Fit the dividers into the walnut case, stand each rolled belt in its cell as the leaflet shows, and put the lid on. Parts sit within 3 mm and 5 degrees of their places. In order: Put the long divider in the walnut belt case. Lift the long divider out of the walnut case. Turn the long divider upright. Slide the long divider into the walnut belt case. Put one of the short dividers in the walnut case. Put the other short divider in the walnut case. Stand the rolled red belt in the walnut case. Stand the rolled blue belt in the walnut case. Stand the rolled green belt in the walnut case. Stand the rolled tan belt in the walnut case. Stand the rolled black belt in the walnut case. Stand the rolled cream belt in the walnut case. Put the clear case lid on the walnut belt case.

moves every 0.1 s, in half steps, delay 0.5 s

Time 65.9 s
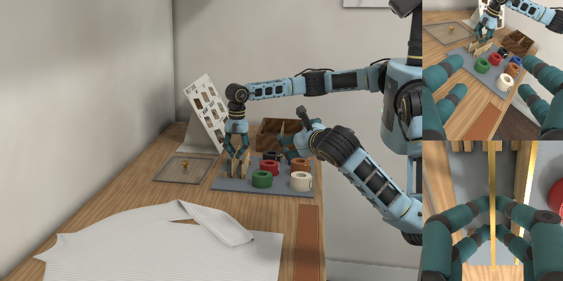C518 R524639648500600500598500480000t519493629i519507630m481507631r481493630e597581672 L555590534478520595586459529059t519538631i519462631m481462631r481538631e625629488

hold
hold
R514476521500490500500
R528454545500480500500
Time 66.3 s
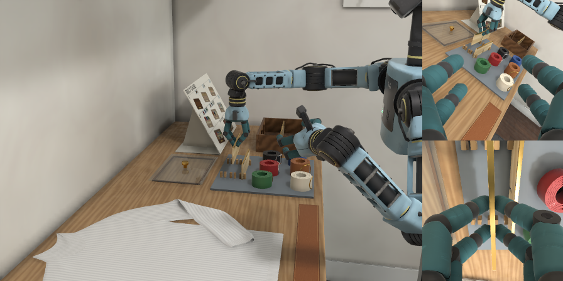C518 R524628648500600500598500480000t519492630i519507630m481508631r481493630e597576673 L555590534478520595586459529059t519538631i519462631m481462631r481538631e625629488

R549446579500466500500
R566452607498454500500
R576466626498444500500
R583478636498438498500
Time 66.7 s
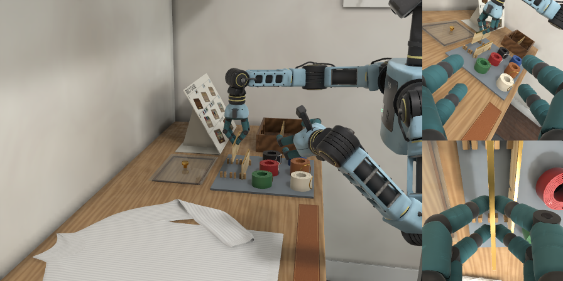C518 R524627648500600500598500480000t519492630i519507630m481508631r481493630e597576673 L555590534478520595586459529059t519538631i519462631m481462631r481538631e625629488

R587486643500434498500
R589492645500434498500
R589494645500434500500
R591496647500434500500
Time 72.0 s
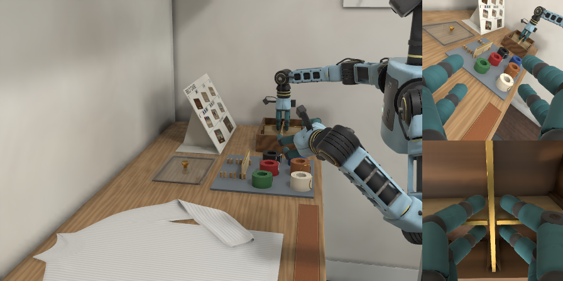C518 R580644747502600499522500597014t519485631i519515631m481515631r481485631e641576703 L555590534478520595586459529059t519538631i519462631m481462631r481538631e625628488

R487410469500514502500
R474404439500526500500
R457418405500542500500
R443438380500552500500
R435460361500560500500
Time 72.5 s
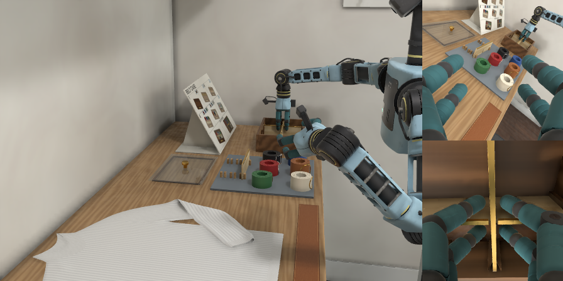C518 R580643747502600499522500597014t519485631i519516631m481515631r481485631e641576703 L555590534478520595586459529059t519538631i519462631m481462631r481538631e625629488

R432476353498564500500
R430484347498568500500
R428492345498568500500e445500489
R427496342498570500500e433504482
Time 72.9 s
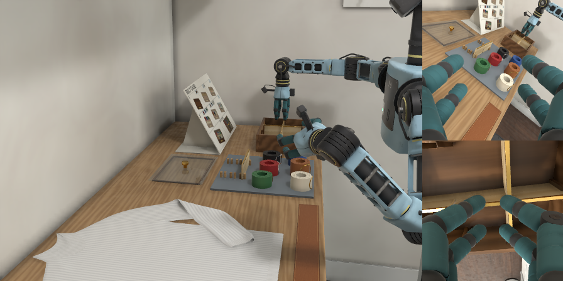C518 R577629740501600500534500594014t519485631i519516631m481515631r481485631e644572704 L556590534478520595586459529059t519538631i519462631m481462631r481538631e625629488

R427498342500570500500e426502477
R427498342500568500500e417510468
R428502345500568500500e413508462
R430504351500566502500e408512453
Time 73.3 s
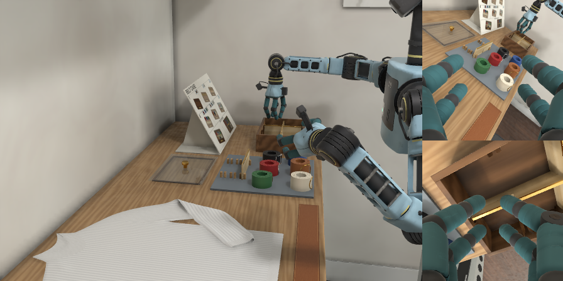C518 R566623717500600500564500577014t519485631i519516631m481515631r481485631e641572704 L555590534478520595586459529059t519538631i519462631m481462631r481538631e625628488

R435508357500564502500e411512447
R438514366500560502500e415516442
R442522372498556502500e421516438
R447534384498550502500e428514437
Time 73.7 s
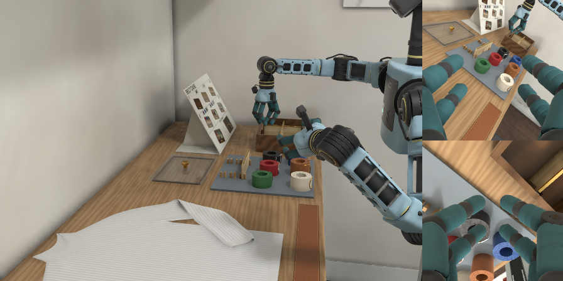C518 R553623692501600500589499547014t519485631i519516631m481515631r481485631e629573700 L555590534478520595586459529059t519538631i519462631m481462631r481538631e625629488

R453544397500546502500e438518438
R465558420500536502500
R477564446500526502500
R487550469
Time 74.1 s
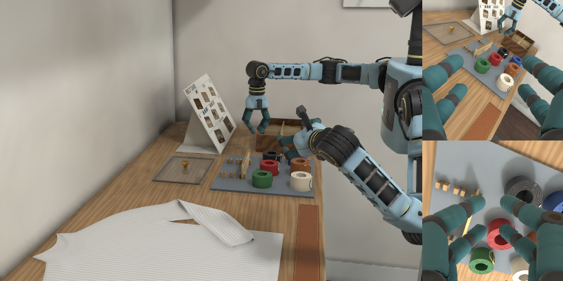C518 R542624668500600500599500512014t519485631i519516631m481515631r481485631e615575692 L555590534477520595586459529059t519538631i519462631m481462631r481538631e625629488

hold
hold
hold
hold
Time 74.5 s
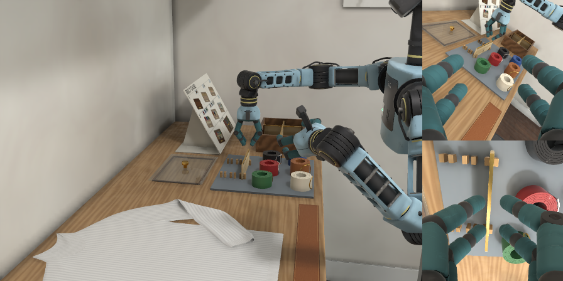C518 R534631650501600500599499485014t519485631i519516631m481515631r481485631e604577682 L555590534477520595586459529059t519538631i519462631m481462631r481538631e626629488

hold
hold
hold
R504500504
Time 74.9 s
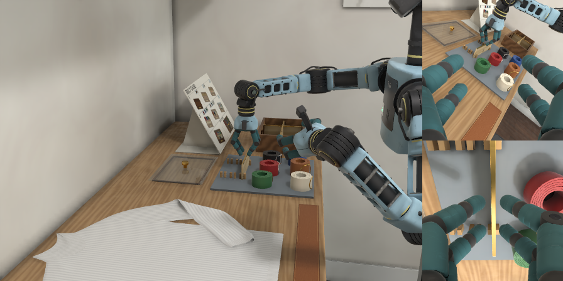C518 R532637646500600500598500479014t519485631i519516631m481515631r481485631e602580679 L555590534478520595586459529059t519538631i519462631m481462631r481538631e626629488

hold
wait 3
R502512498
R504522498500500498500
R504530498
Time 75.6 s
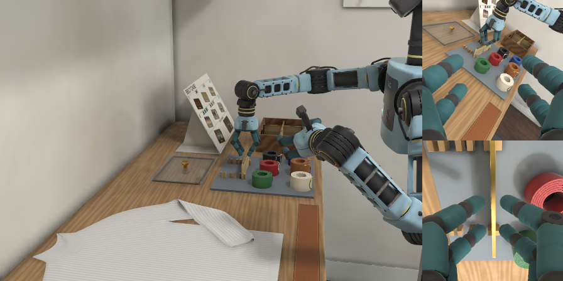C518 R532638647500600500598500479014t519485631i519516631m481515631r481485631e602580679 L555590534478520595586459529059t519538631i519462631m481462631r481538631e626629488

R502530498
R502520500
hold
hold
Rt500505500i500495500m500495500r500504500
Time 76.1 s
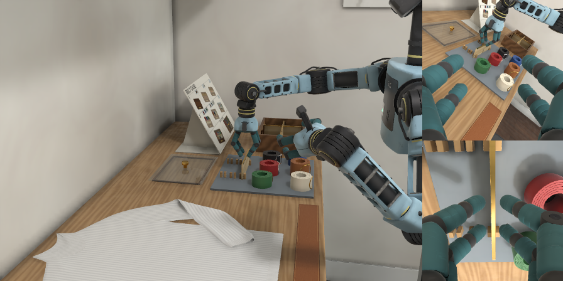C518 R532639646500600500598500479014t519485631i519516631m481515631r481485631e602581679 L555590534478520595586459529059t519538631i519462631m481462631r481538631e626629488

hold
Ri500494500r500504500
Rt500505500i500494500m500495500r500504500
Rt500505500i500494500m500495500r500504500
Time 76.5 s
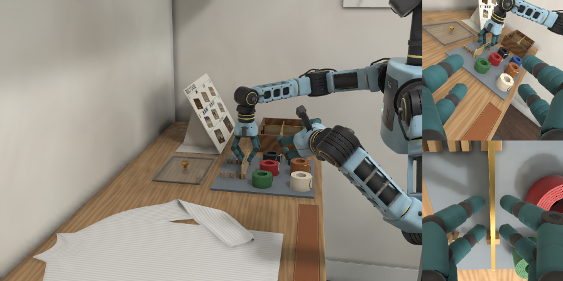C518 R532643646501600500598499479014t519485631i519516631m481515631r481485631e602582678 L555590534478520595586459529059t519538631i519462631m481462631r481538631e625629488

Rt500501500i500494500m500495500r500504500
Rt500499499i500500499m500500499r500504500
Rt500506498i500491496m500493497r500506498
Rt500515493i500480489m500481490r500518490
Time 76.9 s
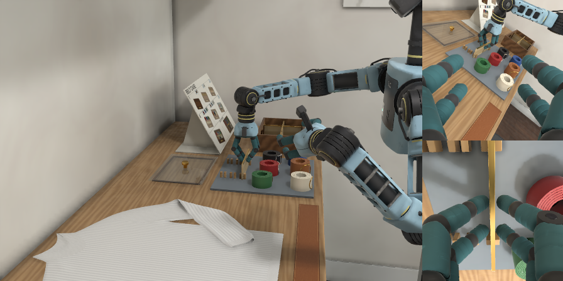C518 R532643646501600500598499479006t519490631i519511631m481511631r481488631e602582678 L555590534478520595586459529059t519538631i519462631m481462631r481538631e626629488

R502500500t500522488i500469480m500470481r500528482
R502498500t500522487i500467478m500468479r500530480
R502486500t500521488r500529481
R502470500
R502446500m500470480
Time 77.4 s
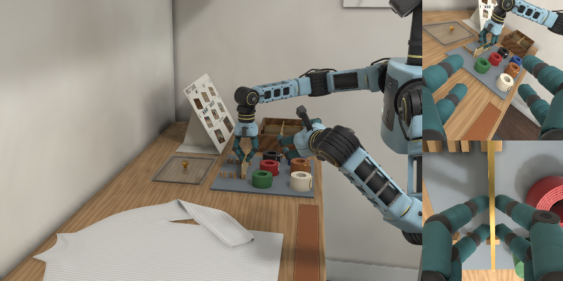C518 R532643646501600500598499479002t519490631i519509632m481509631r481491631e602582678 L555590534478520595586459529059t519538631i519462631m481462631r481538631e626629488

R502430500
R502424500
R504430500
R504452500
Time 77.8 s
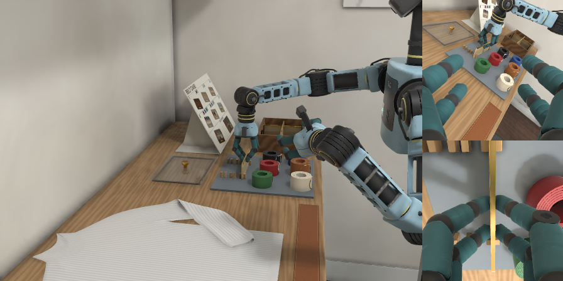C518 R532643646501600500598499479000t519493630i519508631m481507631r481493630e602582678 L555590534478520595586459529059t519538631i519462631m481462631r481538631e625629488

R502474500
R502490500
hold
hold
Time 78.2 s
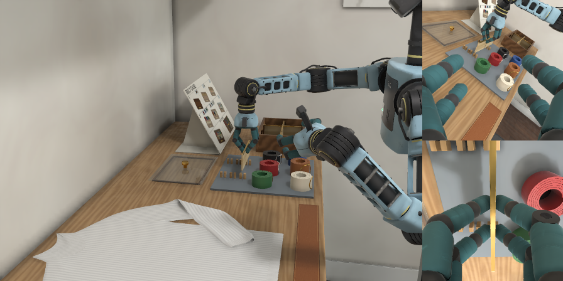C518 R532633646500600500598500479000t519493630i519508631m481507631r481493630e602579679 L555590534478520595586459529059t519538631i519462631m481462631r481538631e626629488

hold
B496498495
B485494481
B471489464
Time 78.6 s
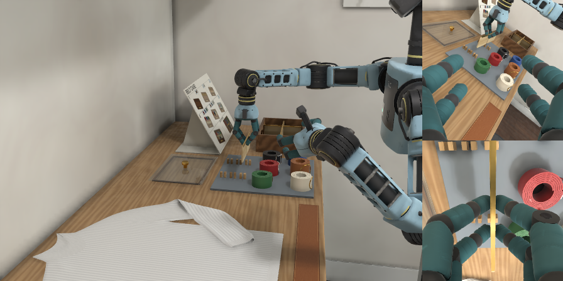C518 R532627646501600500598499479000t519493630i519508631m481507631r481493630e602576679 L555590534478520595586459529059t519538631i519462631m481462631r481538631e626629488

B462487454
B464487455
B474490467
hold
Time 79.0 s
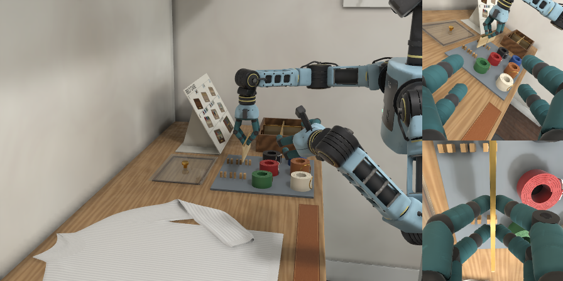C518 R534628648501600500598499478000t519493630i519508631m481507631r481493630e603576680 L555590535479520596587459528059t519538631i519462631m481462631r481538631e626629488

hold
hold
hold
hold
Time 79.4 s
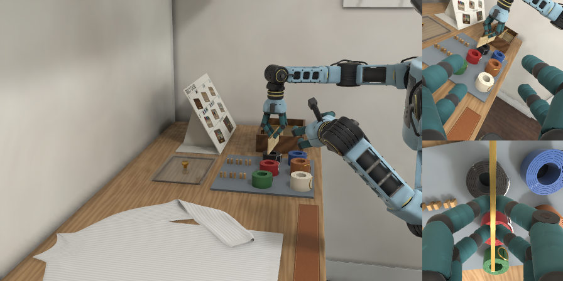C518 R563626666500600500594500466000t519493630i519508631m481507631r481493630e631576688 L570589551491520598590460517059t519538631i519462631m481462631r481538631e631629495

hold
hold
hold
hold
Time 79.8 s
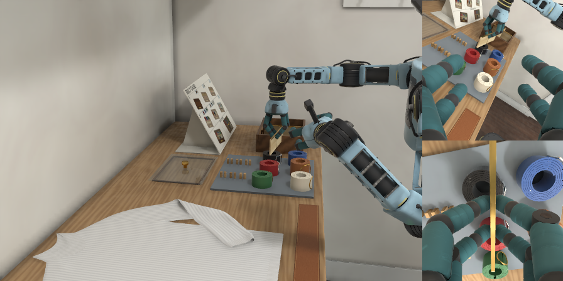C518 R561628666501600500594499465000t519493630i519508631m481507631r481493630e636576688 L567591552492520598590458515059t519538631i519462631m481462631r481538631e631629496

hold
hold
hold
hold
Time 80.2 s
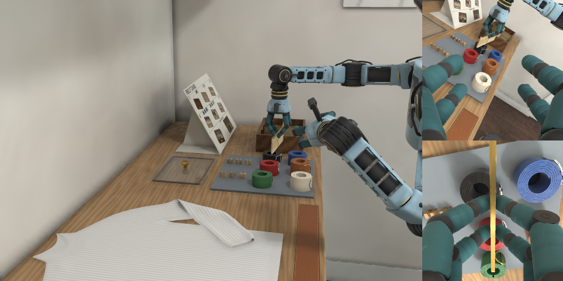C518 R563627667500600500594500465000t519493630i519508631m481507631r481493630e636576689 L569590552492520598590459516059t519538631i519462631m481462631r481538631e631629496

R502494502500498500500t500520489r500529480
R506472517500486500500
R511450535500470500500
R516444562500448500500
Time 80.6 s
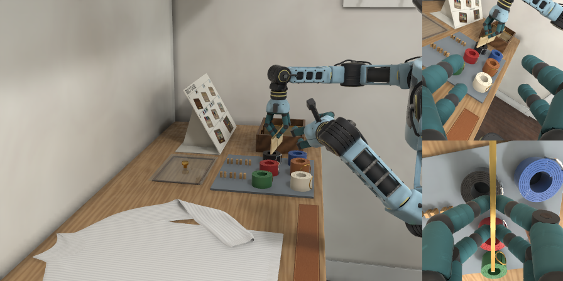C518 R563627667501600500594499465000t519493630i519508631m481507631r481493630e636576689 L569590552492520598590459516059t519538631i519462631m481462631r481538631e631629496

R522452582500432500500
R523468593500422500500
R525480599500418500500
R525490599500416500500
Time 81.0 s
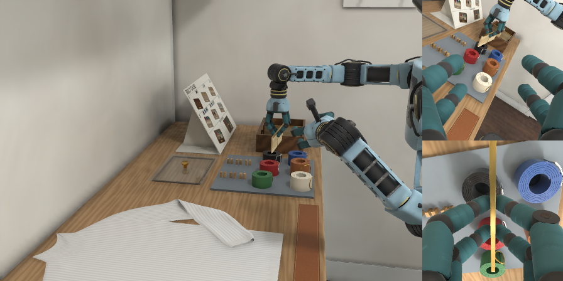C518 R563625668501600500595499469000t519493630i519508631m481507631r481493630e636576689 L569590552492520598590459516059t519538631i519462631m481462631r481538631e631629496

R525494599500414500500
R525498599500414500500
R527498599500414500500
R527500599500416500500
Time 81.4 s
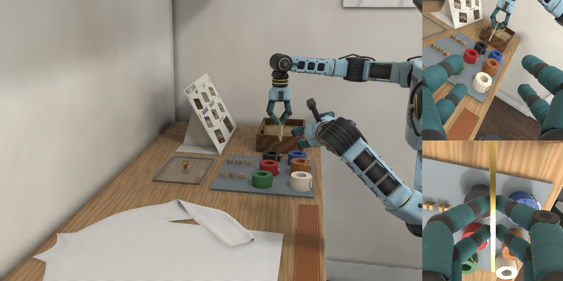C518 R566618681501600500600499506000t519493630i519508631m481507631r481493630e640572693 L569590552492520598590459516059t519538631i519462631m481462631r481538631e631629496

R527502599502416502500
R525508599502416502500
R525514597502416500500
R522526586502424500500
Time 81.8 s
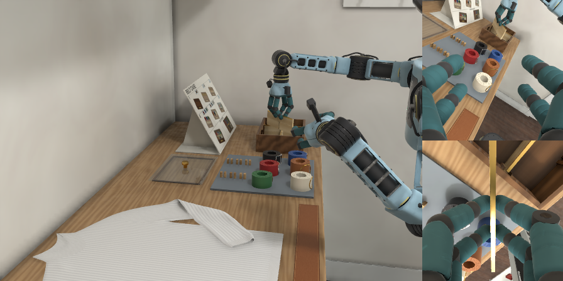C518 R569617697501600500586499551000t519493630i519508631m481507631r481493630e645571696 L569590552492520598590459516059t519538631i519462631m481462631r481538631e631629496

R519536572502436500500
R514532547502458500500
hold
hold
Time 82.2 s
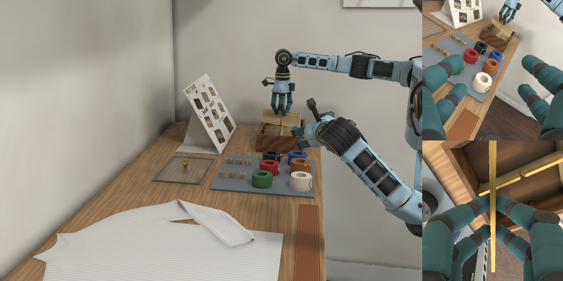C518 R573618714500600500553500585000t519493630i519508631m481507631r481493630e648570698 L569590552492520598590459516059t519538631i519462631m481462631r481538631e631629496

hold
hold
hold
hold
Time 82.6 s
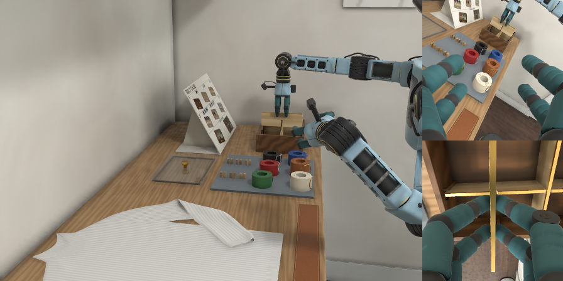C518 R576623725501600500522500598000t519493630i519508631m481507631r481493630e647571697 L569590552492520598590459516059t519538631i519462631m481462631r481538631e631629496

hold
R502498496
hold
Rt500519490i500467478
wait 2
R502508498
R502518498
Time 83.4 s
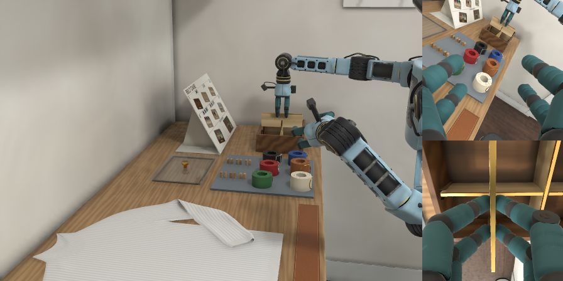C518 R576624726501600501520499598000t519493630i519508631m481507631r481493630e647571697 L569590552492520598590459516059t519538631i519462631m481462631r481538631e631629496

R502528498
R502534498
R502540498
R502542498
R502546498
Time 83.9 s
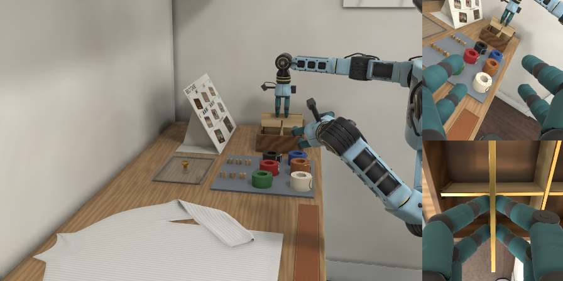C518 R576624725501600501520499598000t519493630i519507631m481507631r481493630e647572697 L569590552492520598590459516059t519538631i519462631m481462631r481538631e631629496

R502546498
R502546498
R502544498
R502540498
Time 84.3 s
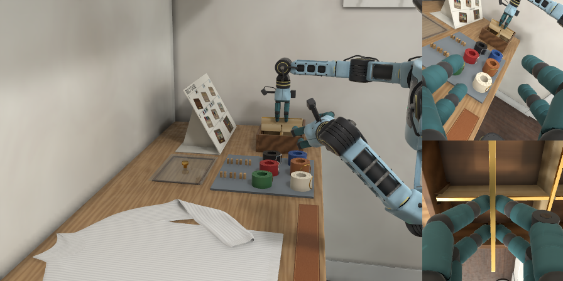C518 R576629725501600501520499598000t519493630i519507631m481507631r481493630e647574697 L569590552492520598590459516059t519538631i519462631m481462631r481538631e631629496

R502534498t500515493i500474484m500476486r500523486
R502522498t500505498i500491496m500491496r500508496
Rt500499500i500501500m500501500r500499500
Rt500497500i500503500m500503500r500497500
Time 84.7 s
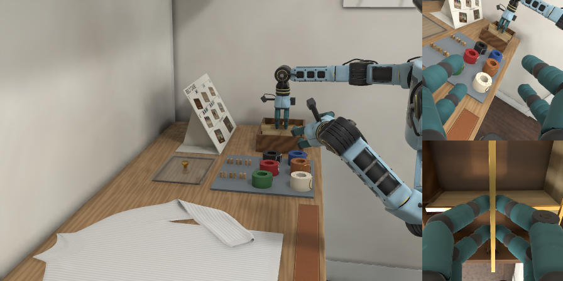C518 R576637725501600501520499598000t519493630i519507631m481507631r481493630e646577696 L569590552492520598590459516059t519538631i519462631m481462631r481538631e631629496

Rt500495500i500505500m500505500r500495500
Rt500493500i500507499m500506500r500493500
Rm500506500r500495500
Rt500497500i500504500m500503500
